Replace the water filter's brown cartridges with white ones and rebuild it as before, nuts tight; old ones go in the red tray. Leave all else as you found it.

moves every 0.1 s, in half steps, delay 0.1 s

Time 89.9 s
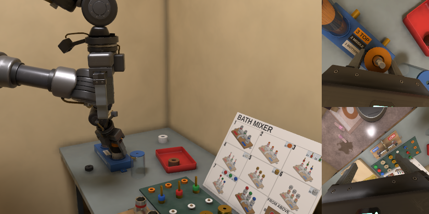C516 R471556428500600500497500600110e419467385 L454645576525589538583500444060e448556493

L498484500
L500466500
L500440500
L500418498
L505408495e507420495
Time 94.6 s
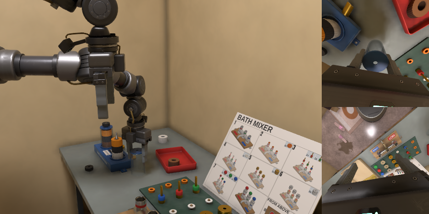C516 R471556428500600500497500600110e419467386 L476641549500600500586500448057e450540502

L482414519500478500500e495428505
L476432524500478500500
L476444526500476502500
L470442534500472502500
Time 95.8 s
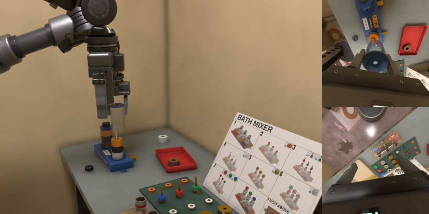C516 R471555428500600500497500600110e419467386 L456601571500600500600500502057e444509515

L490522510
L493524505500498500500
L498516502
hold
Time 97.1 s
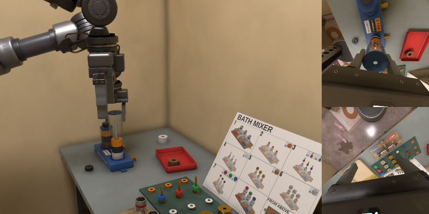C516 R471556428500600500497500600110e419467386 L453612574500600500600500506057e445515518

L500574500
L498570500
L500562500
L500552500
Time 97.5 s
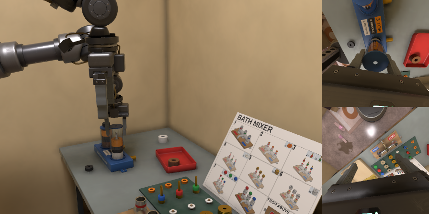C516 R471556428500600500497500600110e419467386 L453626574500600500600500506057e447526520

L500544500
L498532500
L498524500
L500514500
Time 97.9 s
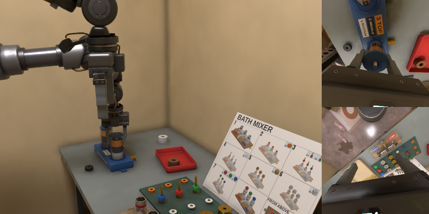C516 R471556428500600500497500600110e419467385 L453635574500600500600500506057e448533522

hold
hold
hold
L498500500500500500512
hold
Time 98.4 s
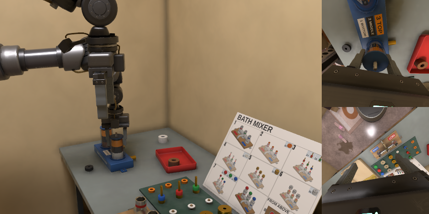C516 R471556428500600500497500600110e419467386 L453636574500600500600500506057e448535522

hold
L500498498
L500490498500498500500
L500476500500494500500
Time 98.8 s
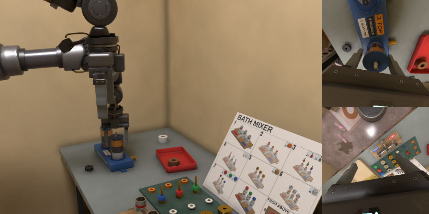C516 R471556428500600500497500600110e419467386 L453636574500600500600500506069e448535522

L500450500500486500500
L498424498500478500500
L489414494500472500500
L477424491500470500500
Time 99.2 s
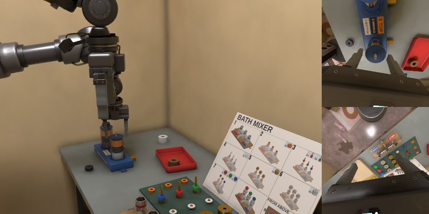C516 R471556428500600500497500600110e419467386 L453625574500600500599500517069e447527521

L470448487500470500486
L466476487500472500500
L455504482500472502500e498486491
L436530476500468502500e501502494
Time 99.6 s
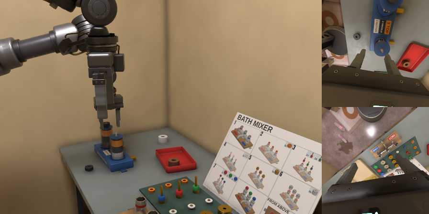C516 R471555428500600500497500600110e419467386 L447616571500600500593500537055e446517517

L423548469500466500500e508524493
L421556469500466500500e508538502
L434554473500470500500
L455546482500478500500
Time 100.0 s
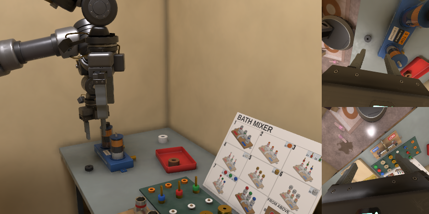C516 R471556428500600500497500600110e419467386 L432625565500600500582500557055e447521516

L470544487500486500500
L475558491
L479562491
L487554495
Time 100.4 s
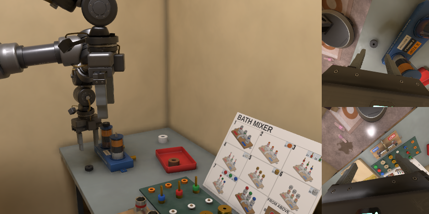C516 R471556428500600500497500600110e419467386 L426636562500600500577500564055e448529518

L494534499
L498514500
hold
hold
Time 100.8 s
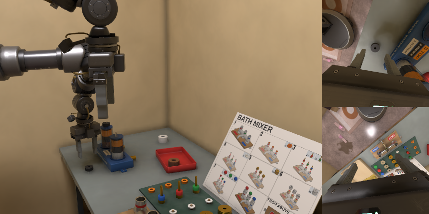C516 R471556428500600500497500600110e419467385 L425642562500600500577500564055e448536519

hold
L500500500
L500508500
L500522498
L500544498
L502566498
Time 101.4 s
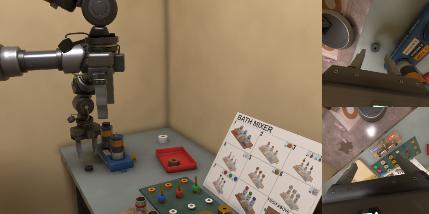C516 R471556428500600500497500600110e419467386 L425644562500600500577500564055e448538519

L500570500
L500556500
L500534500500500500500
L500514498
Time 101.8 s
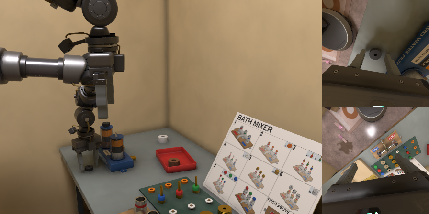C516 R471556428500600500497500600110e419467385 L425656562500600500577500564055e448549520

hold
hold
hold
L500500500500500500472
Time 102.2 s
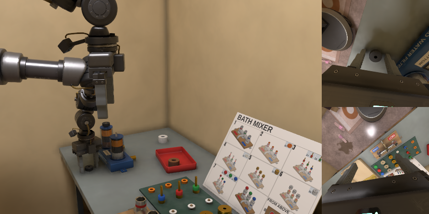C516 R471556428500600500497500600110e419467386 L425658562500600500577500564055e448550520

hold
L500500500
hold
hold
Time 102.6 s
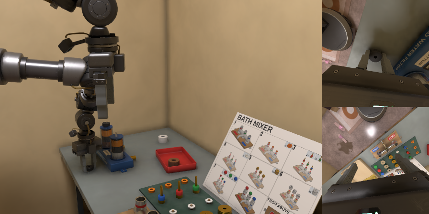C516 R471556428500600500497500600110e419467386 L425658562500600500577500564032e448550520

hold
L500496500500500500494
L500484500500496500500
L500468500500492500500
L502440500500486500500
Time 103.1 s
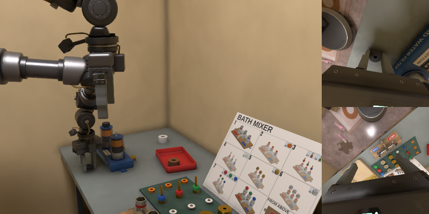C516 R471556428500600500497500600110e419467386 L425656562500600500576500565032e448549520

L506416501500480500500
L517400506500476500500
L530398513500474500500
L549402521500470502500
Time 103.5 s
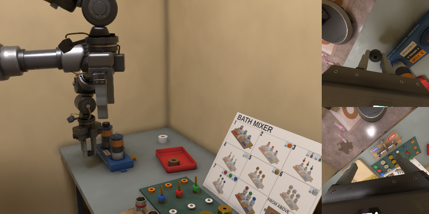C516 R471556428500600500497500600110e419467386 L427639563500600500566499575032e448536519

L564410526500468502500e489416496
L577424531500470500500e487430501
L581434534500472500500e485444511
L571450530500476500500
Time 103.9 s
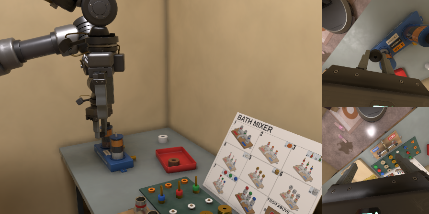C516 R471556428500600500497500600110e419467386 L441622568500600500548500588032e447519518

L558462525500480500500
L541480517500486498500
L530498513500490498500
L519518506
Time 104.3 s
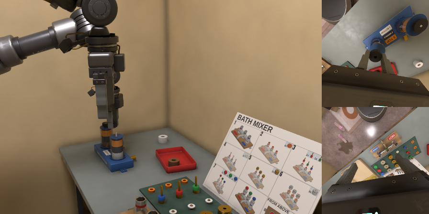C516 R471555428500600500497500600110e419467385 L452616573500600500536500593032e444513520

L509526504
L504520501
hold
hold
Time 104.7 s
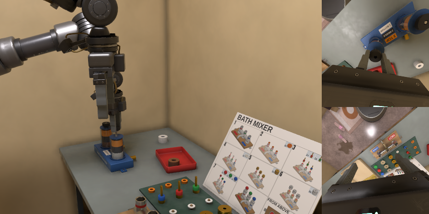C516 R471556428500600500497500600110e419467385 L454620574500600500535500594032e445516522

hold
hold
L500500500
L500502502
L498504502
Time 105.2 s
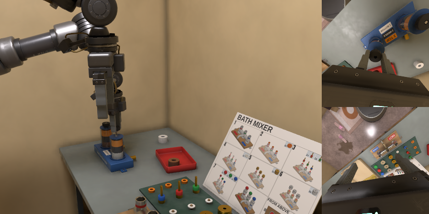C516 R471556428500600500497500600110e419467386 L454620574500600500535500594032e445516522

L498508500
L498510500
L500512500
L500512500
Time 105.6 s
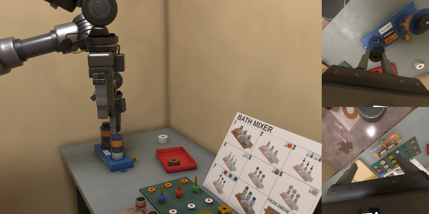C516 R471556428500600500497500600110e419467386 L453621574500600500535500594032e445517522

L500514500
L500512500
L500508500500524500500
L500504500502568500500
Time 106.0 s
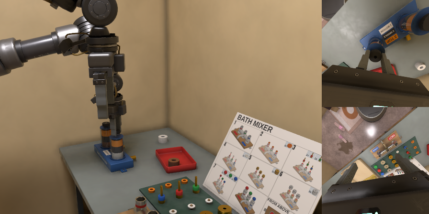C516 R471556428500600500497500600110e419467386 L453624574500600500535500594032e445519523

L500502500502602500500
L500502500500616500500
L500502500500620500500
L500502500500620500500
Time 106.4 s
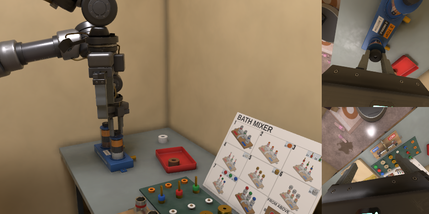C516 R471555428500600500497500600110e419467386 L453624574500600500581500558032e447524521

L500502500500620500500
L500502500500618500500
L500502500500618500500e504518493
L500502500500620500500e500502500
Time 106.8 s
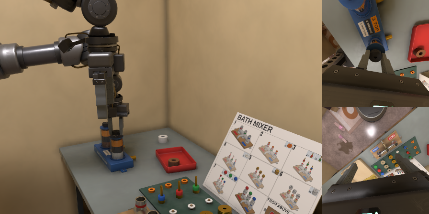C516 R471555428500600500497500600110e419467386 L453624574500600500598500479032e448530518

L500502500500620500500e500498500
L500502500500620500500e500500498
L500502500500620500500e500500500
L500502500500618500500e500500500
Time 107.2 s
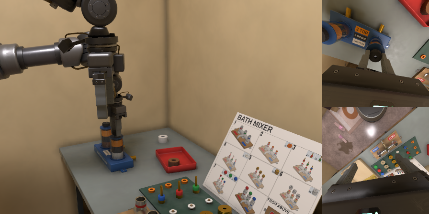C516 R471555428500600500497500600110e419467386 L453624574500600500551500414032e448530518

L500502500500618500500
L500502500500618500500e500502500
L500502500500620500500e500500500
L500502500500618500500e500494502
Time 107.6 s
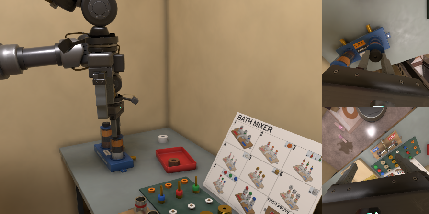C516 R471556428500600500497500600110e419467385 L453624574500600500471500404032e448531518

L500502500500620500500
L500502500500618500500e500500500
L500502500500618500500e500502500
L500502500500618500500e500496500
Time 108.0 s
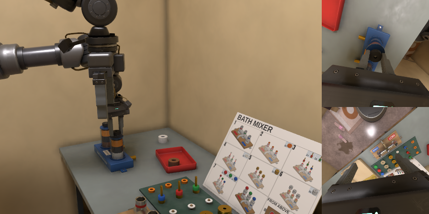C516 R471556428500600500497500600110e419466385 L453624574500600500410500456032e448531518

L500502500500620500500e500502500
L500502500500620500500e500498498
L500502500500618500500e500502500
L500502500500618500500
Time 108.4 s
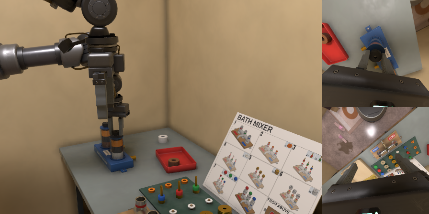C516 R471556428500600500497500600110e419467385 L453624574500600500407500536032e448531518

L500502500500594500500
L500502500500552500500
hold
hold
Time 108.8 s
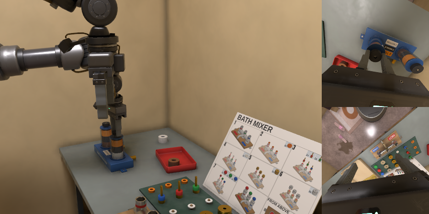C516 R471555428500600500497500600110e419467386 L453624574500600500445500584032e448533518

hold
L500502500500454500510e500486500
L500502500500408500500
L500502500500382500500
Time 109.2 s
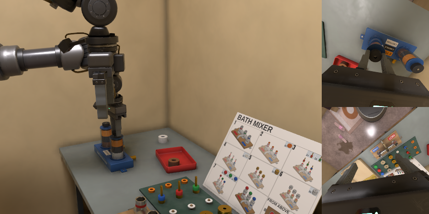C516 R471555428500600500497500600110e419467386 L453624574500600500439500579032e448532518

L500500500500382500500e494468509
L500498500500384500500
L498498500500382500500
L498498500500382500500
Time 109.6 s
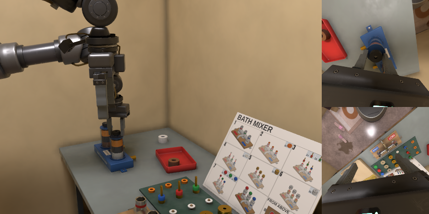C516 R471556428500600500497500600110e419467386 L454625574500600500401500510042e447527520

L500498498500384500500e493470513
L500500500500384500500
L500500500500384500500
L500500500502384500500e488468516
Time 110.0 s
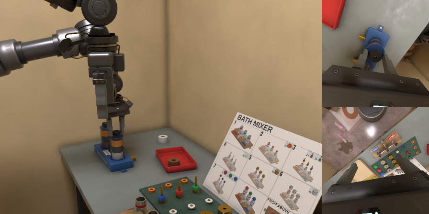C516 R471555428500600500497500600110e419467386 L453624574500600500425500434042e446521523

L500498498502384500500
L498498500500382500500
L498498500500382500500e493484513
L500498500500384500500e497492505
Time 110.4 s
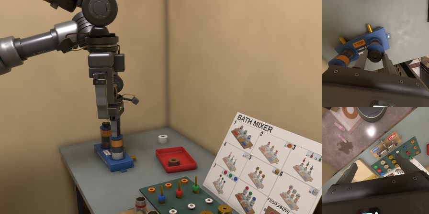C516 R471556428500600500497500600110e419467385 L453625574500600500497500400042e444515526

L500500500500384500500e501500496
L500500500500384500500
L500500498502382500500e500500498
L500498500502384500500e500498498
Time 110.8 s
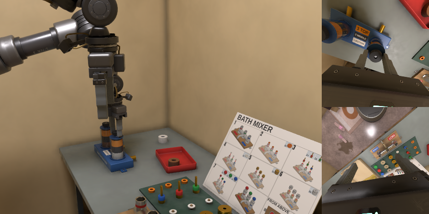C516 R471556428500600500497500600110e419467385 L453624574500600500570500429042e443514527

L500500500502384500500e503504497
L500500500500382498500e500500498
L500500500500398500486e502506498
L500498500500474500500
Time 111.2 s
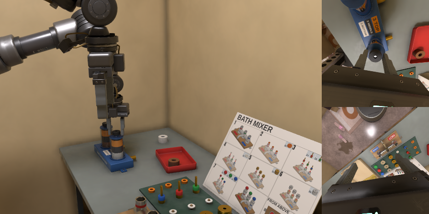C516 R471556428500600500497500600110e419467385 L453624574500600500600500502042e443514527

L500500500500560500500
L500500498500610500500
L500500498500620500500
L500500500500622500495
